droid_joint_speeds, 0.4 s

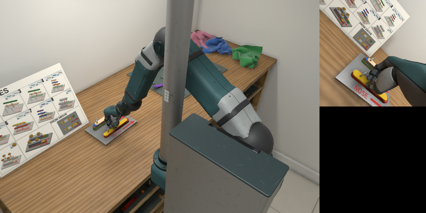R joints -87 53 103 -15 -3, 73 593 41, 3 4 -100, 1 100 4, 4, tips 15 37 123, 23 53 124, 7 58 126. Torso joints 720. Base. Camera -494 -152 924, 59 50 -64, 66 -75 3

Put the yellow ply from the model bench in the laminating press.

[0.00, 0.00, 0.00, 0.00, 0.00, 0.70, -0.002, -0.041, 0.005, 0.001, 0.031, 0.002, 0.000, 0.031, 0.004, 0.000, 0.000, 0.000, 0.000]
